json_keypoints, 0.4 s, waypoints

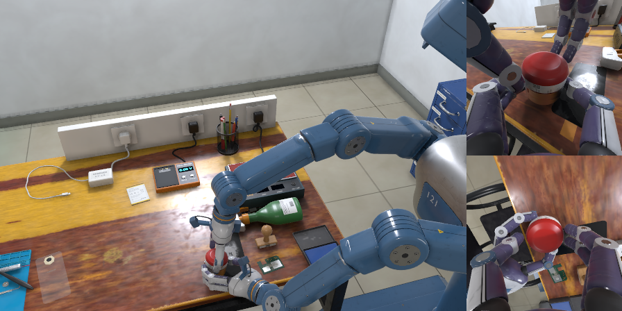R 728 -118 82, 17 3 -99, -23 -97 -6, 65, tips 0 -42 145, 12 40 146, -12 41 147. L 730 -113 46, 49 -83 -28, -87 -46 -17, 55, tips 0 36 145, 12 -36 146, -12 -36 147. Camera 864 622 1061, -19 -74 -64, -97 25 -1
{"right": {"points": [708.2, -120.9, 200.8, 737.7, -76.4, 85.2, 718.5, -159.4, 79.8], "thumb": [0.0, -42.1, 145.4], "index": [11.5, 39.6, 146.4], "middle": [-11.5, 41.0, 146.5]}, "left": {"points": [671.4, -14.3, 79.1, 697.6, -130.8, 39.9, 762.9, -96.2, 52.3], "thumb": [0.0, 36.1, 145.3], "index": [11.5, -35.8, 146.5], "middle": [-11.5, -35.9, 146.6]}}

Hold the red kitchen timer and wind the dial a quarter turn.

{"right": {"points": [707.4, -120.9, 203.9, 737.5, -72.9, 88.5, 716.8, -162.7, 82.7], "thumb": [0.0, -46.3, 145.3], "index": [11.5, 43.9, 146.5], "middle": [-11.5, 44.0, 146.5]}, "left": {"points": [670.9, -14.3, 79.6, 703.5, -127.5, 41.7, 756.0, -99.7, 51.6], "thumb": [0.0, 7.7, 137.5], "index": [11.5, -13.0, 141.4], "middle": [-11.5, -13.0, 141.6]}}
